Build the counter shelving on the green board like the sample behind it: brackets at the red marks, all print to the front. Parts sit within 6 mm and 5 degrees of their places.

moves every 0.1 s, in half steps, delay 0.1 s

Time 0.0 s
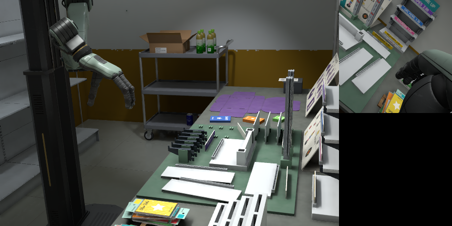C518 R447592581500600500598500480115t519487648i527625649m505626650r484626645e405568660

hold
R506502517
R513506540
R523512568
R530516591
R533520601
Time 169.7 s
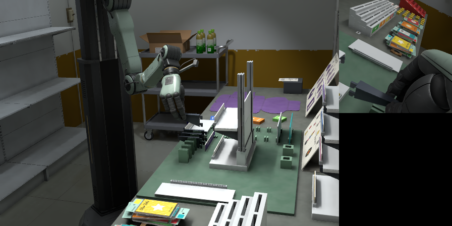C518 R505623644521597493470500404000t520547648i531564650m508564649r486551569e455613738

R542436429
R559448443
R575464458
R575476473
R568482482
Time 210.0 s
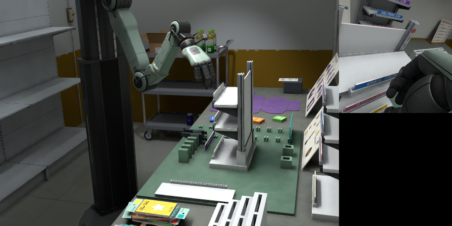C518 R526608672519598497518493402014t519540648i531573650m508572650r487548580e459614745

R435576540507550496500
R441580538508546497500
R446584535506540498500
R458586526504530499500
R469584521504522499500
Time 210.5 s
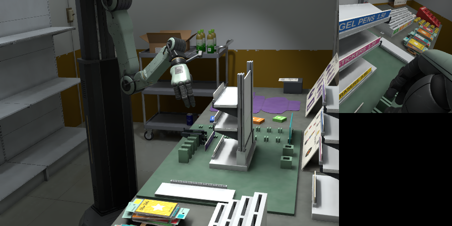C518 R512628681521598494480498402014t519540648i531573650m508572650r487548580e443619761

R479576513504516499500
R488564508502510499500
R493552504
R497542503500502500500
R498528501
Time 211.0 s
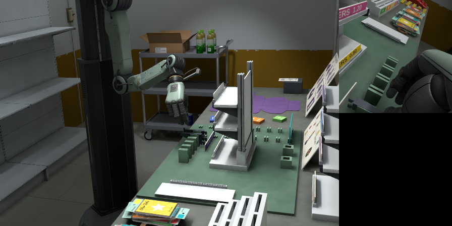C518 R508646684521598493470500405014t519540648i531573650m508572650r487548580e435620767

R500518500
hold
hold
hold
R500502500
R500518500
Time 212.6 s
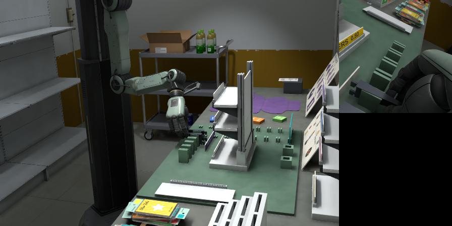C518 R508660684521597493470500405005t520543648i531568650m508566650r487548580e433620769

Rt500503500i500495500m500495500
Rt500503500i500496500
Rt500501499i500499499m500499499
R501498502t501507498i499497498m499497498r500500498
R501478502t501513495i498494497m499494496r500500496
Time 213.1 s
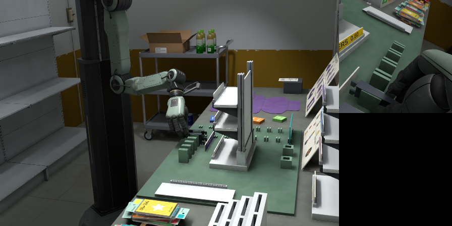C518 R507660684521597493469500405001t520544648i531565650m509564650r487548580e433620769

R500452500t501514496
R500430500i498493498m499493497r500500496
R501418497r500500497
R504412488i499493497r500500497
R509412476r500501497
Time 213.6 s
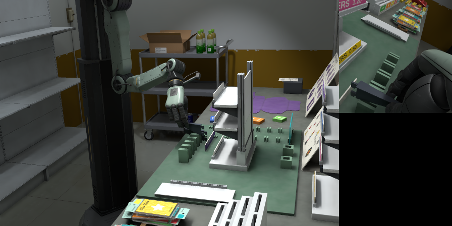C518 R508643683522597493469500405000t520546648i530564650m507563649r487548574e438620765

R506418456
R503424438r500501497
R501428428
R500432424r500501497
R499434422
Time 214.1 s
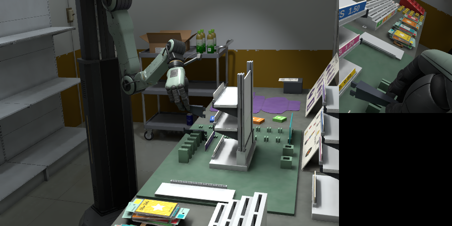C518 R509621668522597494470500405000t520546648i531564649m507563650r487550569e453616749

R499434422
R498434423497500499500r500501499
R498434423
R500434424
R502434423
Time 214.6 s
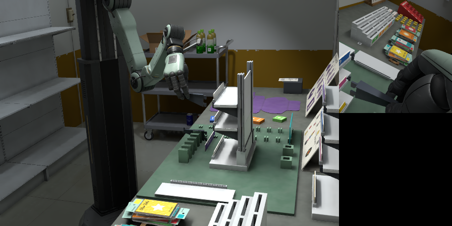C518 R508603646522597493470500405000t520546648i531564649m507563650r487551567e464607727

R510436427
R525442435
R548458455
R567474474
R571486485
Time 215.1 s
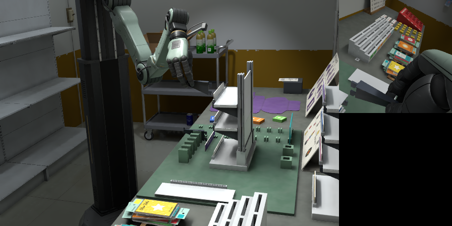C518 R516588629522597494470500405000t520546648i531564649m507563650r487551567e475594712

R565492491
R552496491
R539496489
R527498493499498498500
R518498496
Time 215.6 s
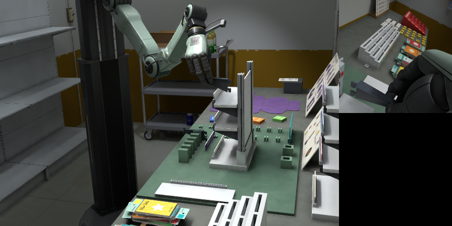C518 R531587626522597493470500405000t520546648i531564649m507563650r487551567e482588710

R508500497
hold
R498500501
hold
R500500500
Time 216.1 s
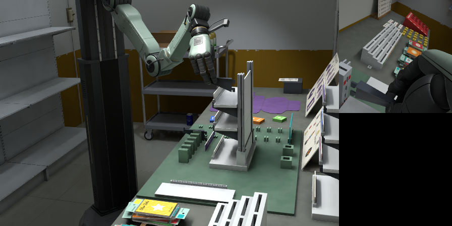C518 R532587626522597493470500404000t520546648i531564649m507563650r487551567e482588710

R505500496499498496500
R511500494497496492500
R513500494
R513498496
R516498497
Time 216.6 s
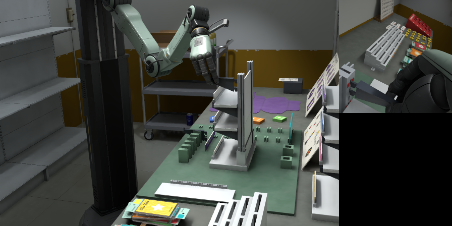C518 R535587624526596492472500404000t520546648i531564649m507563650r487551567e482587710

R513500496499500503500
hold
hold
hold
R502500499501500502500t501519492i498491496m500491495
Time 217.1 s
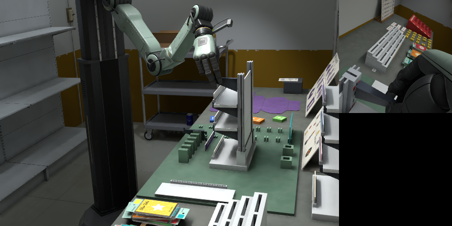C518 R537587624524597492472499404000t520546648i531564649m507563650r487551567e484586710

R504502499502498506500t501522491i497489496m500489494
R504504499503498508500t502523491
R503504501503500508500
R501506502503500508500
R500506500503500509500
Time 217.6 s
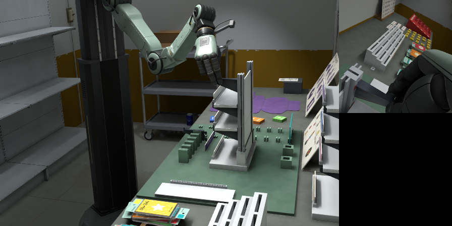C518 R537588624518598494473499404000t520547648i530564650m510563649r487551567e486584709

R502506499503500509500
R502504499503500508500
hold
R500502500
hold
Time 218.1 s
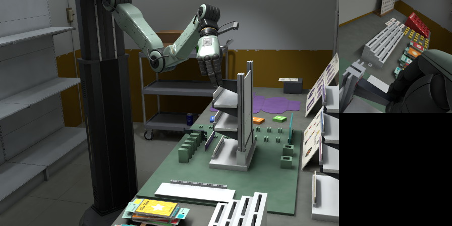C518 R537588624514599496473500404000t520547648i530563650m510563650r487551567e487583709

hold
Rt500511496i499494498m498494497
Rt500499500i500499500m500499500
Ri500501500m500501500
hold
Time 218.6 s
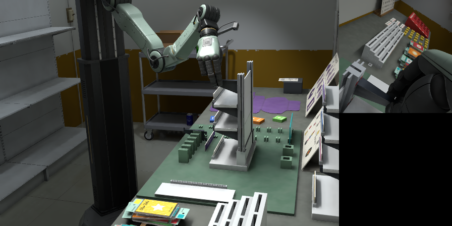C518 R537589624513599496473500404001t520544648i530564650m509564650r487551567e487583709

Rt500501500i500501500m500501500
Rt500500499i500501500m500501500
Rt500496500i500506500m501505500r500500501
Rt500493500i500508500m500509500r500498506
Ri500506500m499507500
Rt500498501r500499506
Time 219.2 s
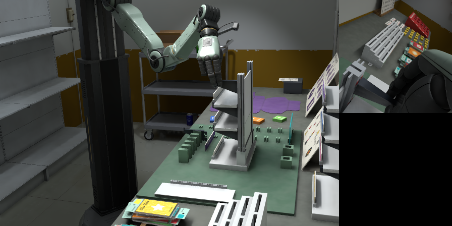C518 R537589624513599496473500404013t520540648i530571650m510571650r487550571e487583709

R498486501t500501501i501500500r500499506
R494464502r500499506
R489442504t500501500
R487430506
R486444515
